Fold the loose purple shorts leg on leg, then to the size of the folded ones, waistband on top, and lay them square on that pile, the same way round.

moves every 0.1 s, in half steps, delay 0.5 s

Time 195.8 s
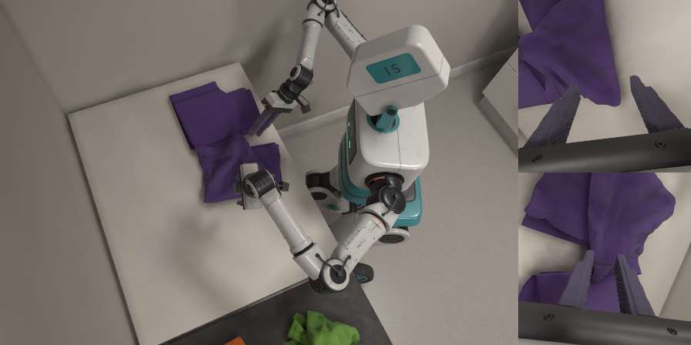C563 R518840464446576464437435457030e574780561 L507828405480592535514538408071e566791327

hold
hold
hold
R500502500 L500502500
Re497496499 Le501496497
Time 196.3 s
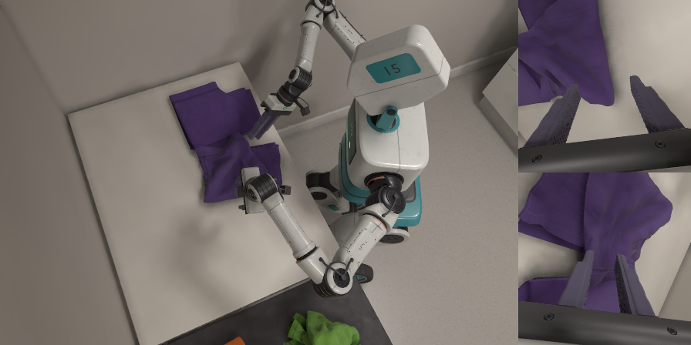C563 R517840461447576463438436455030e572779559 L508828401480592534516538409071e568791325

Re496490500 Le503490496
Re494488501 Le505484496
Re493486499 Le505480496
Re493482499 Le506478495
Re491484500 Le504478494
Re491484500 Le504476494
Re493484499 Le505476496
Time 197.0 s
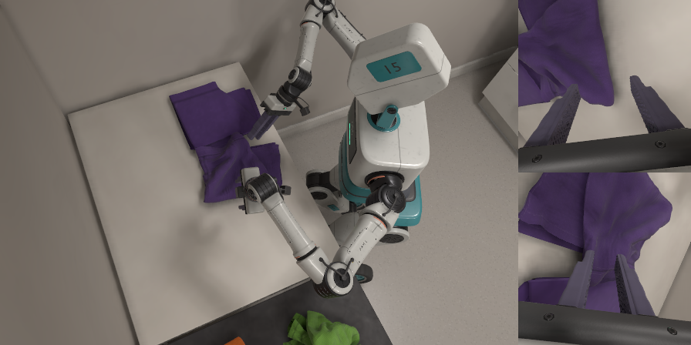C563 R517840461447576463438435455030e571778559 L508828401480592534516538409071e569789324

R500500500e493486499 L500500500e503480496
Re495490498 Le503484496
R500498500
hold
hold
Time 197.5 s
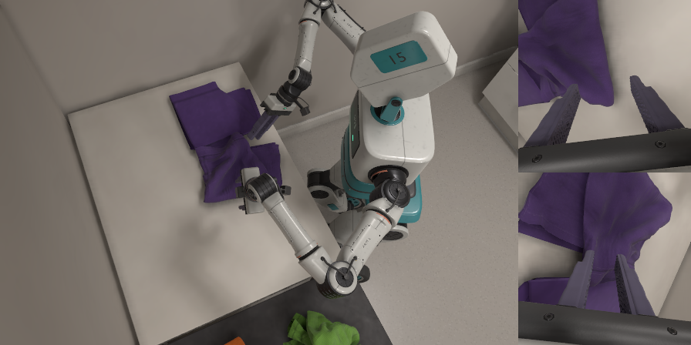C563 R517840461447576463438435455030e569773558 L508828401480592534516538409071e570783323

hold
hold
R502496495504496500500 L496502502
R505494487508490498503 L491506504497500499497
R507492481513486498500 L487510506496500497500
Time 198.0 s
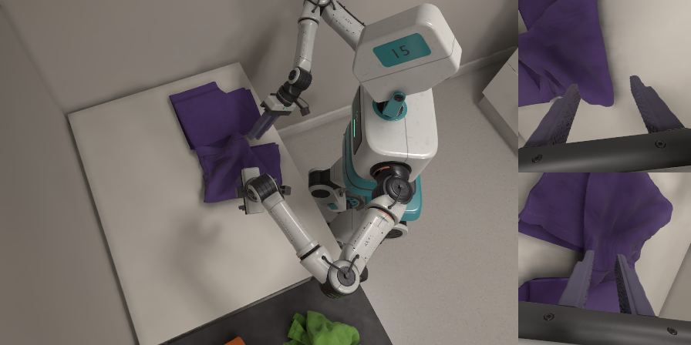C563 R517840461447576463438436455030e568772558 L508828401480592534516538409071e570781323

R508490480514486498506 L484510508496500495500
R508490476515484499500 L481512507496500495500
R509490473517480499500 L478514510495500498500
R511492472521478497500 L477516511495500498500
R512492470521478497506 L476514509494500496500
R513494467521476499500e479468446 L474516510494498496500
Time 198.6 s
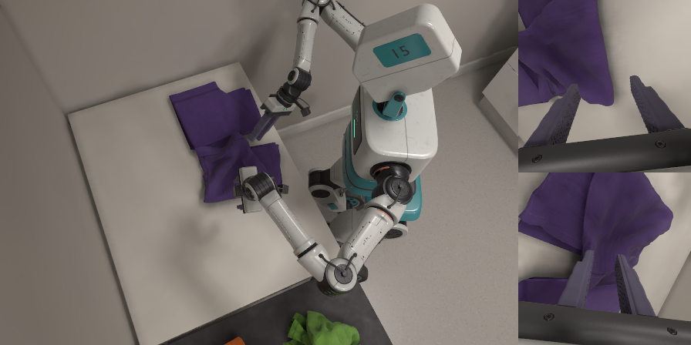C563 R518839459450579464441439448033e566769555 L506829402481592533516536408071e568780324

R512496465523474498503 L475516512494498496497
R512498465525474497500 L475518512494500496500
R512500465525474497503 L475518512493500495496
R513500463523474498500 L473516513494500496500
R513502463523474498503 L474514510494500496496
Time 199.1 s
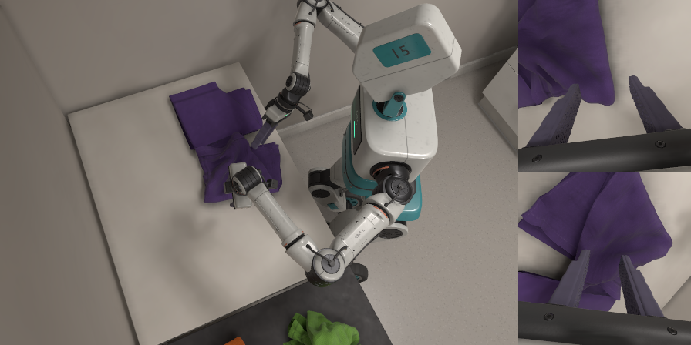C563 R521836452458586470451451428042e561762544 L500833405485595528517531406068e560780331

R513506463523474498500 L477514509494500496500
R511510464523474498503 L478514510495500498500
R512512465522474496500 L480512509495500498500
R512514465522476496503 L483510506496500497500
R511518468521478499500 L486510507496500497500
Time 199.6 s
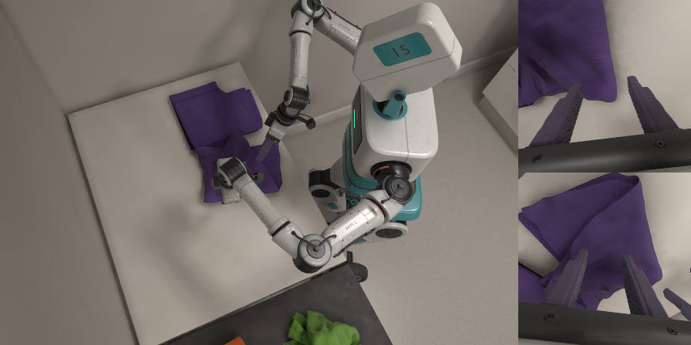C563 R525836441468593483473473407051e555755523 L492839408489597522519523405063e551780341

R509518469520478499500 L489508505
R509518472517480499500
R509520473517482499504 L498500501
R508518474514482498500
R507516477513484498500
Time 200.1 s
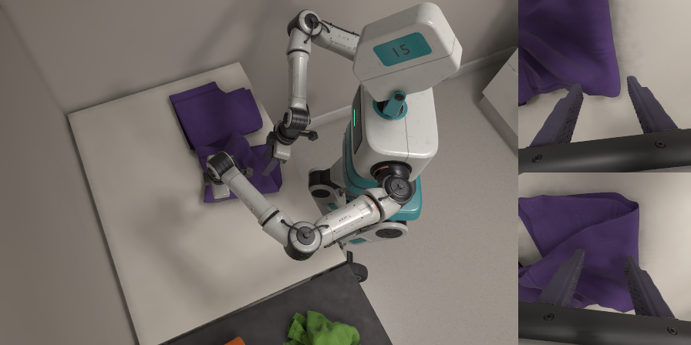C563 R528839431473596497496496400057e552756504 L487842411493598517520518404063e546780349

R505514482511488499500
R505512487509490500500
R503506492
hold
R500500500500500500500
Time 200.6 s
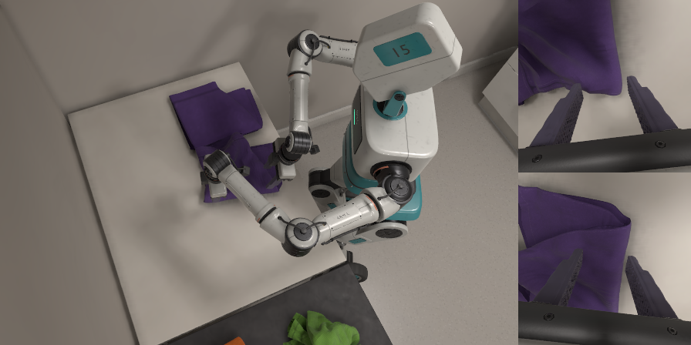C563 R531844424475596507513511401061e552759491 L486843411493598516520518404063e546780350

hold
L500502500
R500504500 L500506500
R498510501 L500512500
R498514501 L500518500
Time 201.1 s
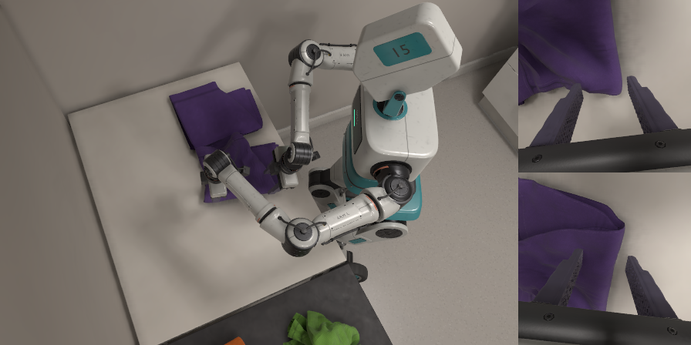C563 R532846421474596512520517404061e553761485 L486843411493598517520518404063e546780350

R501516502 L498520501
R501518502 L499524503
R499520503 L501526502497500499500
R499522503 L500528500
R501522502497500499500 L498528501
R501520502 L499528503
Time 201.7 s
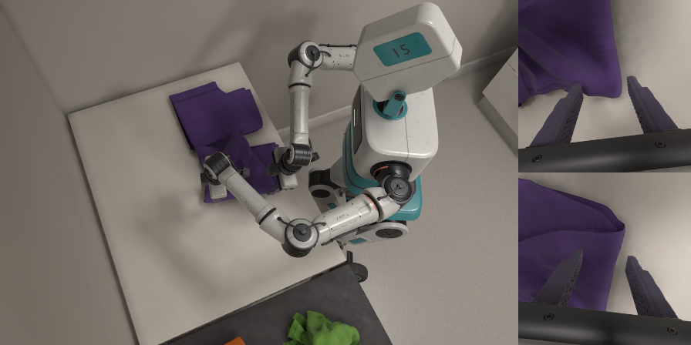C563 R531849421475596512520517404061e553762485 L486846411493598517520518404063e546782350

R499520503 L501528502
R498520501 L501524502
R498518501 L500522500
R499512503 L498518501
R501508502 L498514501
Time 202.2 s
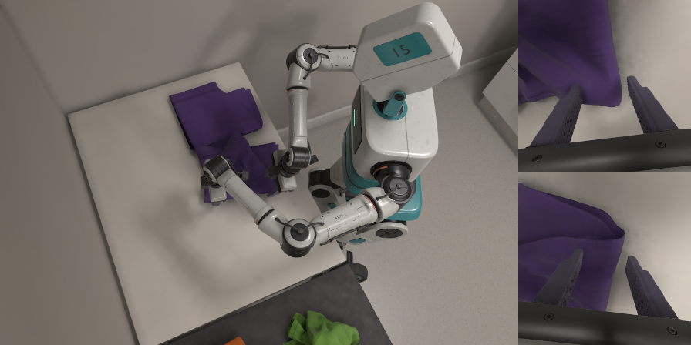C563 R531855422475596511520516403061e552765485 L485854412493599515520516403063e545785351

R500506500
hold
hold
R500500500500500500495 L501500502500500500495
hold
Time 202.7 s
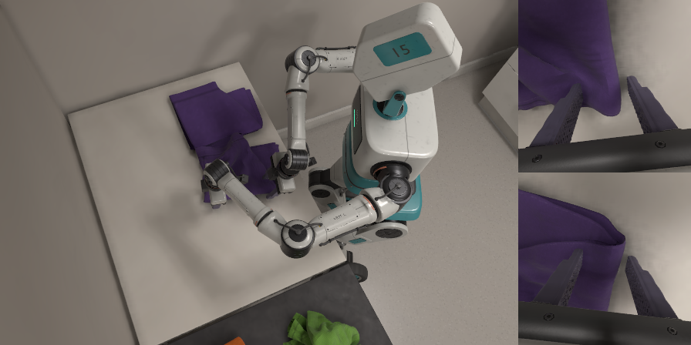C563 R531859422475596511520516403061e551767485 L485859412493599515520516403063e545788351

hold
hold
L500500500500500500495
hold
R500500500500500500495 L500500500500500500495
R499498503 L499500503
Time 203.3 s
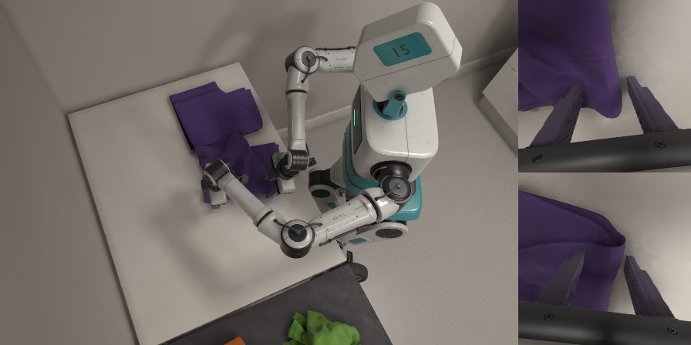C563 R531859422475596511520516403056e551768485 L485860412493599515520516403060e545788351

R498498505498500501495 L498500505497500499495
R499498507 L499498507
R499500507499500498495 L499498507498500501495
R499498507 L498500505
R499498507497500499495 L498500505500500500495
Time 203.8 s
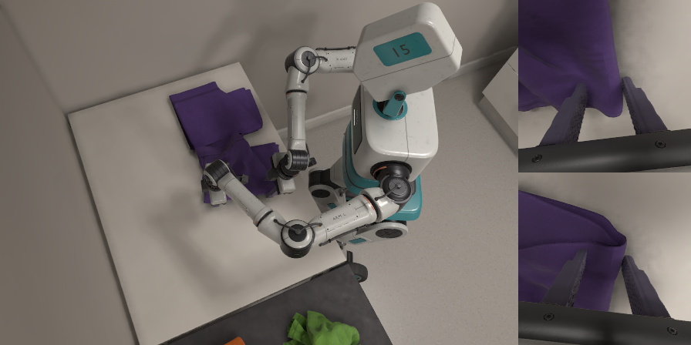C563 R531859422475596511520516403051e551768485 L485860412493599515520517403050e545788351

R499500507 L499498507
R496500506500500500495 L499498507497500499495
R497500508500500500500 L499500507
R497498508500500500495e502490508 L499500507498500501495
R499498507498500501500 L499500507
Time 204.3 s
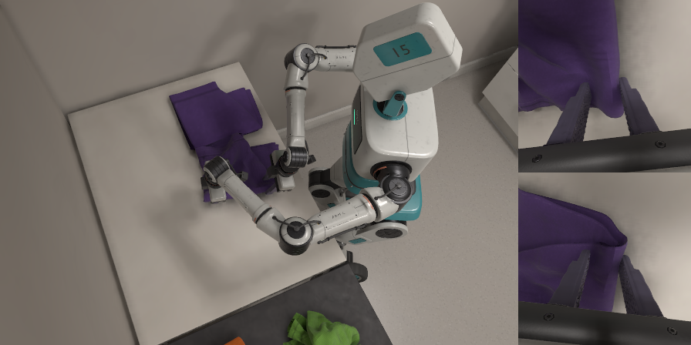C563 R531859424475596510521515403036e551767487 L485859414493599514520515403035e544788353

R501500506498500501495 L497498508500500500495
R499500507499500498500 L496498506499500498500
R496500506499502498495 L498500505499500498495
R498500505 L500500504
R500500504500500500495 L500500504498500501495
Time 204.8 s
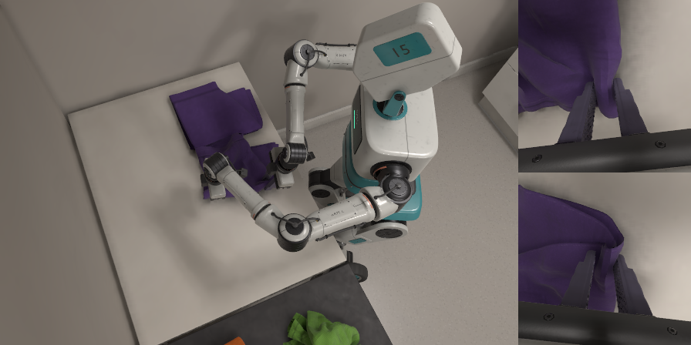C563 R530858426475596508521513403026e551765490 L485859416493599512520514403025e543787356

hold
R499500503500500500496 L499500503
hold
R500502500500500500497 L500500500500500500496
L500500500500500500505
